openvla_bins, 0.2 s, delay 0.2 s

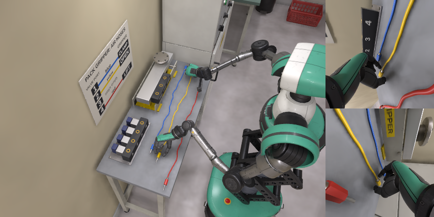R 199 -231 1638, 23 -7 97, -94 -28 21, 17, tips 15 24 124, 15 69 125, 6 44 75, -10 40 66, -22 39 60. L -14 234 1292, -25 95 21, 93 29 -23, 17, tips 15 -24 124, 15 -69 125, 6 -44 75, -10 -40 66, -21 -39 60. Base. Camera 1188, -1 -60 -80

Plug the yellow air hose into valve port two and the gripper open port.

128 128 128 128 128 128 18 128 132 128 129 125 128 128 128 128 128 128 128 128 128 128 128 128 128 128 128 128 13 128 125 128 128 131 128 128 128 128 128 128 128 128 128 128 128 128 128
